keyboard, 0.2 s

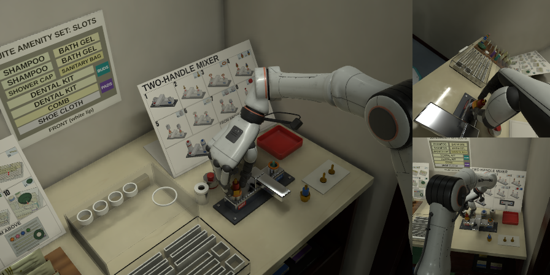R 31 879 844, -1 100 1, -76 0 -65, 12, tips 22 43 176, 22 88 178, 10 64 89, -15 61 79, -31 59 72. Base. Camera 964, -4 64 77, 100 6 0

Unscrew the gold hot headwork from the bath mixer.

> e4 z2 thumb 0 -2 0 index 0 2 0
